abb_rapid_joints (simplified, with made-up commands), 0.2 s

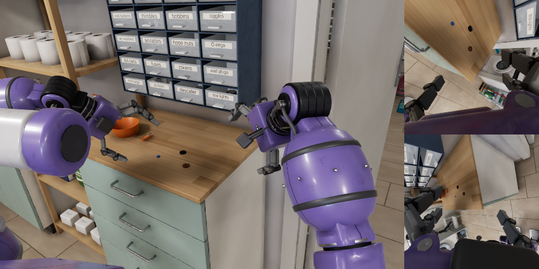R joints 81 64 -4 104 -91 87 -98, 665 -148 187, 42 61 -68, -38 -56 -74, 128. L joints 87 96 -31 131 -98 63 129, 594 169 150, 61 -32 -72, 64 -33 69, 128. Torso joints 305. Camera 75 -452 557, 71 54 -46, 58 -81 -7
T_ROB_R: MoveAbsJ [81.3,64.2,-4.2,104.2,-91.2,86.9,-98.1], v10, fine, tool0;
T_ROB_R: g_MoveTo 128.0;
T_ROB_L: MoveAbsJ [87.0,96.4,-31.1,130.8,-98.0,63.3,128.8], v10, fine, tool0;
T_ROB_L: g_MoveTo 128.0;
Set_torso [305.4];

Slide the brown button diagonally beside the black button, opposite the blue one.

T_ROB_L: MoveAbsJ [87.1,96.3,-31.1,130.6,-97.9,63.4,128.5], v10, fine, tool0;
